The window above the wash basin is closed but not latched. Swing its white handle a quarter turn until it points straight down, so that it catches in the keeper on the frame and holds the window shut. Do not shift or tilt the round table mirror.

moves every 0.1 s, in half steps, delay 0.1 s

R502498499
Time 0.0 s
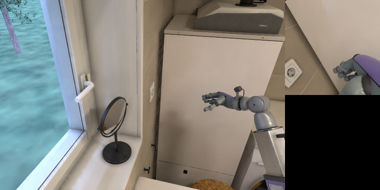C530 R578626453413547514517503599093t515490622i521603619m504605623r487605619l472601598e624623402

Rt507504501i500503499m500501500
Rt534523501i501509496m500510498r500504498
Rt556553489i503523487m500522492r498514493l497504497
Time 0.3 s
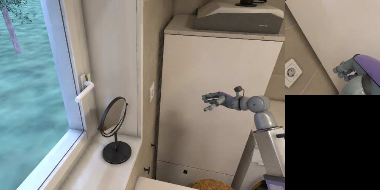C530 R578626453413547514517503599093t516491622i521604619m504605623r487605619l472601598e624623402

Rt553579469i505530479m500532485r497523486l494509493
Rt518588454i504527478m501531481r496529478l491515487
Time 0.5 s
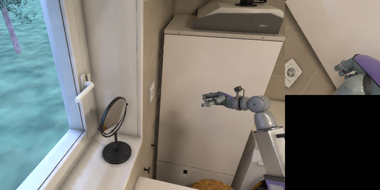C530 R578626453413547514517503599089t546509623i522613615m504614621r487610617l471602598e624623402

Rt487569459i503515485r497521483l491515485
Rt481537477i501503497m500510491l495506493
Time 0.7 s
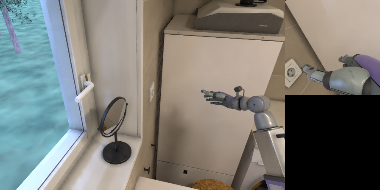C530 R578626453413547514517503599055t579564598i526633600m504636610r485627607l466610592e624623402

Rt488512493m500505495r499505494l498502498
Rt495497506i501491509m500481514r500495505l500498502
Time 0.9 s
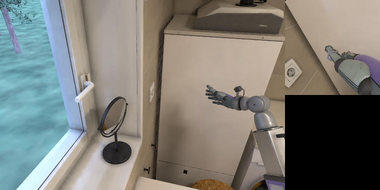C530 R578626453413547514517503599028t564599576i527638594m505645602r483638597l461618584e624623402

Rt491489514i502484513m500425520r502451523l502479515
Rt482482517i503483513m501391489r506404506l511439514
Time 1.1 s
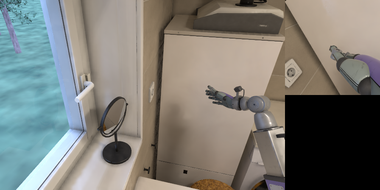C530 R578626453413547514517503599025t560600577i527636598m504644603r483639596l461617585e624623402

Rt477482513i502481512m501405459r508400474l517419491
Rt481489506m501451457r504432455l516433469
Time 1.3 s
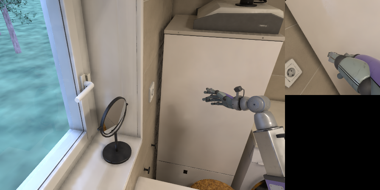C530 R578626453413547514517503599000t552591588i528624608m504579623r488594619l465596600e624623402

Rt488496500i500491505r501474461l512467468
Rt496497500m500497491r502494482l506492481
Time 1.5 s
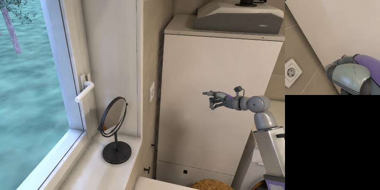C530 R578626453413547514517503599000t537581594i529614613m505532585r490533588l475538587e624623402

Rt498497502m500499493r501498491l502498491
R502498499t501497502m500499494r500499497
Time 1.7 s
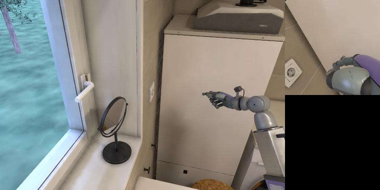C530 R578626453413547514517503599000t532581593i529611615m505530580r491527572l480530570e624623402

R502492499t501498501r500500498e498494501
R502482499l501500498e500484500
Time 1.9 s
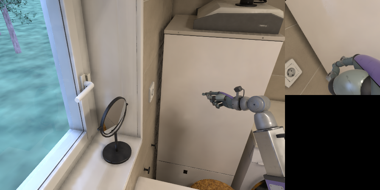C530 R578626453413547514517503599000t532579595i529610616m505529575r492526569l480529566e624623402

R502474499t500500499e498476501
R502466499l501500499e500468500
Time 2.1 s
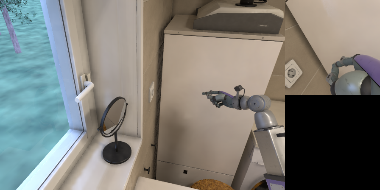C530 R578625453413547514517503599000t533578595i529610616m505529574r492526568l481529565e624621402

R502458499e500460500
R502452499e499454503
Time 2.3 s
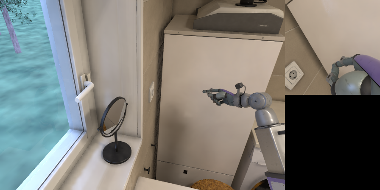C530 R578621453413547514517503599000t533578594i529610616m505529574r492526568l481529565e624618402

R500448500e501450502
R502448499e500450500
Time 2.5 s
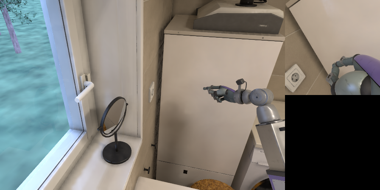C530 R578617453413547514517503599000t533578594i529610616m505529574r492526568l481529564e624614402

R502452499e500454500
R502456499e500458500
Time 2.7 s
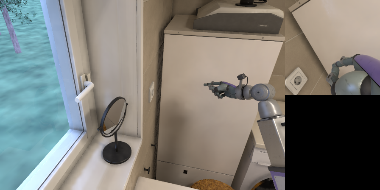C530 R578612453413547513517503599000t533578594i529610616m505529574r492526568l481529564e624608402

R502460499e500460500
R502454499e500456500
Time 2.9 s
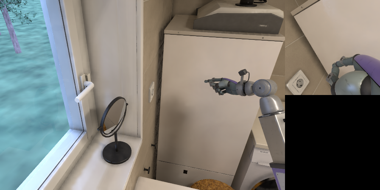C530 R578607453413547514517503599000t533578594i529610616m505529574r492526568l481529564e624604402

R502452499e500454500
R502454499e500456500
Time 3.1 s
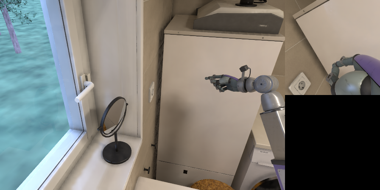C530 R578603453413547514517503599000t533578594i529610616m505529574r492526568l481529564e624600402

R502460499e498462501
R502458499e500460500
